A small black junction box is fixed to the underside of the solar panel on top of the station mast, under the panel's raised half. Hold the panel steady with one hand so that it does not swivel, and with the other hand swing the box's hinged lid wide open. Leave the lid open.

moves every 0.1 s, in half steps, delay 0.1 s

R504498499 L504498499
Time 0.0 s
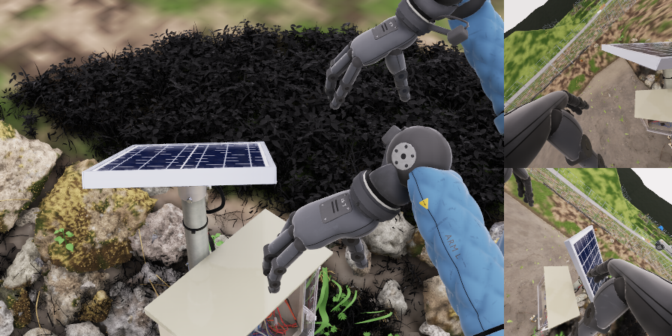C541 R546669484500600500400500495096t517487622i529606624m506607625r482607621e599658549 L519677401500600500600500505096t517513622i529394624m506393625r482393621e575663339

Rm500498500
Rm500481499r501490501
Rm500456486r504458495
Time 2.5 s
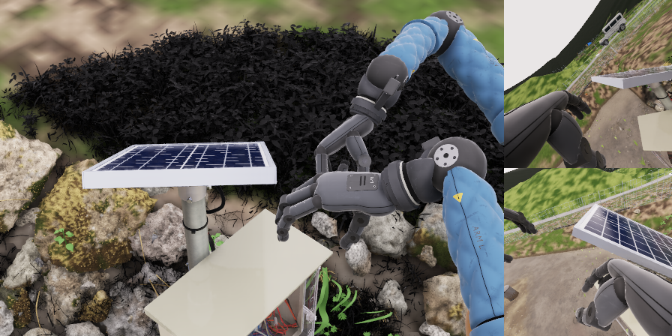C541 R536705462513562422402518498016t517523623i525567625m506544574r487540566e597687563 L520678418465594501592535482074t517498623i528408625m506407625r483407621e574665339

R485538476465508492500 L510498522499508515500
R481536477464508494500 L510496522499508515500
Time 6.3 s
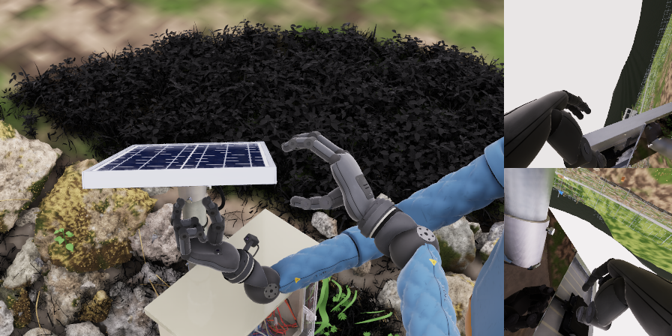C541 R471714466493402517401505484016t517524623i525568625m506544575r487540567e569758491 L516687457412529538501582442075t517499623i528408625m506407625r483407621e562688346

hold
hold
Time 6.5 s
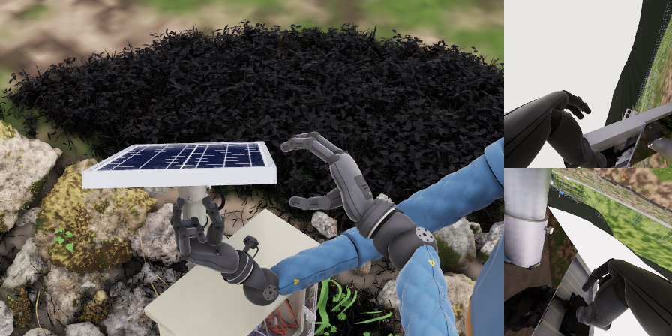C541 R471714466493402518401504484016t517524623i525568625m506544575r487540567e569757490 L516687457412529538501582442075t517499623i528408625m506407625r483407621e562688346

hold
R504496500
R507494502 L506494500
R507494502 L508492499
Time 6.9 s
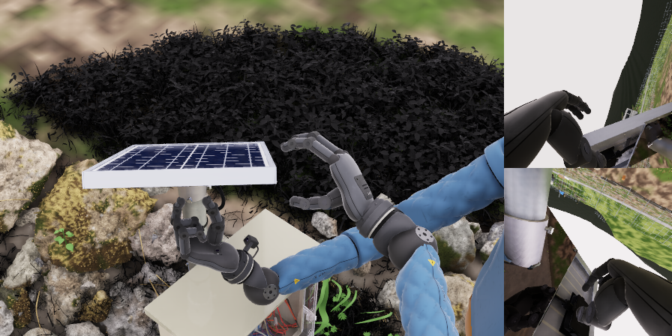C541 R471714466493402518401504484016t517524623i525568625m506544575r487540567e569757490 L516687457412529538501582442075t517499623i528408625m506407625r483407621e562688346

hold
hold
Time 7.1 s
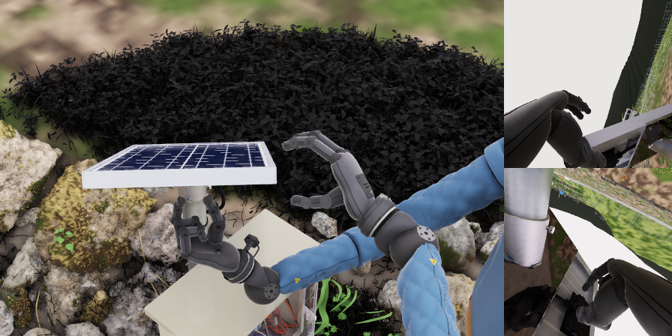C541 R472713466493402518401504484016t517524623i525568625m506544575r487540567e569757491 L516686457412529538501582442075t517499623i528408625m506407625r483407621e562688346

hold
R503484503 L486506507t500495501i500502500m500503500r500503500
R502470510 L469512514t500489501i499507500m500509500r501509500
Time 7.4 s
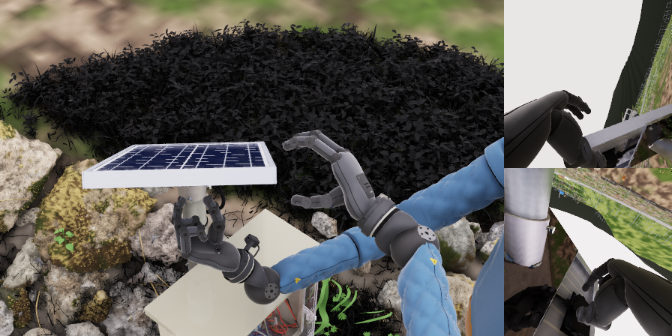C541 R472714466493402518401504484016t517524623i525568625m506544575r487540567e569757491 L516686457412529538501582442075t517499623i528408625m506407625r483407621e562688346

R499462515 L460516519t500487500i499510500m500512500r501512500e491516522
R499458515 L461514521i499510500m500512500r501512500
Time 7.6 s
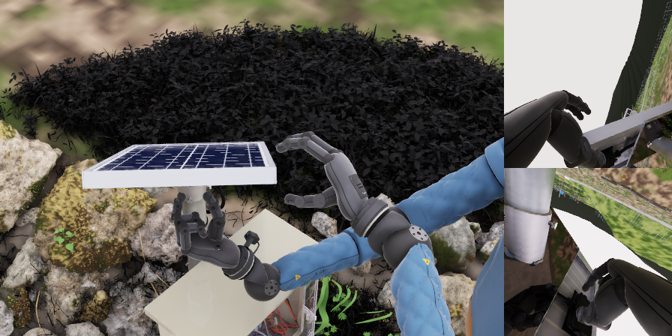C541 R471710467493402518401504484016t517524623i525568625m506544575r487540567e569757492 L511688459412529538502582442062t517491624i527412625m506413625r484413621e561690349

R500460513 L470510518t500491500i499510500m500512500r501512500
R502464512 L481508511t500491500i499511500m500512500r501512500
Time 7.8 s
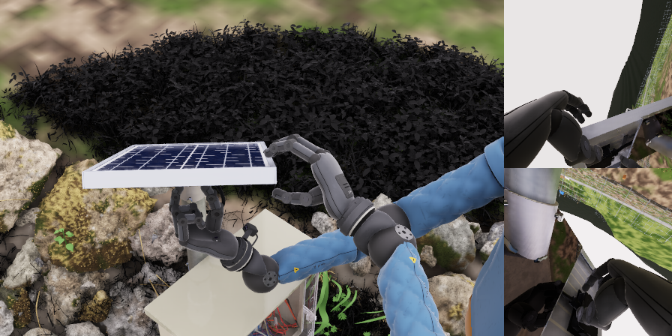C541 R471705469493402518401504484016t517524623i525568625m506544575r487540567e568756493 L507690461412529538502582442049t517485624i527419625m506421625r485421621e560692351

R505472502 L489502504t500491500i499512500m500512500r501512500
R505480492 L496500501t500491500i499514500m500512500r501512500
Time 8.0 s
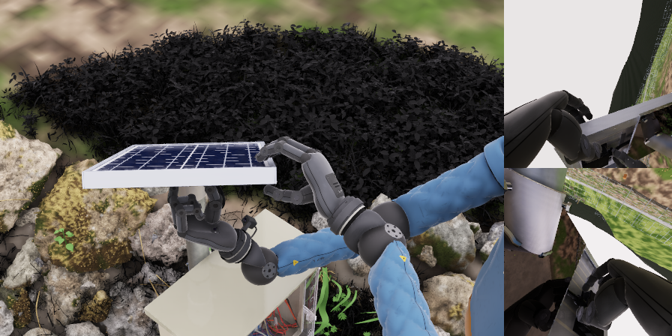C541 R470703470493402518401504484016t517524623i525568625m506544575r487540567e568756494 L505691462412529538501582442039t517481624i526424625m506427625r485427621e560693352

R505488490 L500498500t500490500i499514500m500511500r501511500
R504492492 Lt500489499i499508499m500499499r500499499
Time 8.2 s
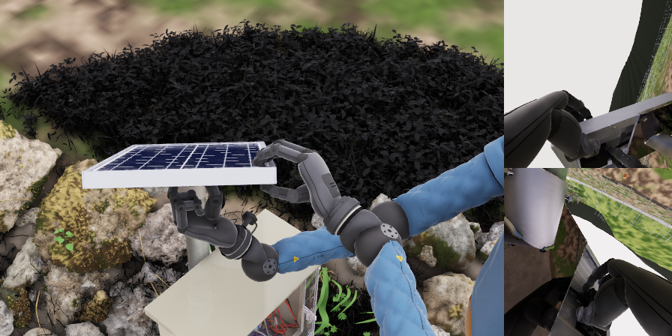C541 R471701470493402518401504484016t517524623i525568625m506544575r487540567e568756494 L504691463412528538501582442026t517476624i525432625m506433625r486434621e560693352

R502494495 Lt500495498i500506498m500503498r500503499
Rt499500500 Lt502481494i499512495m500507497r500505498
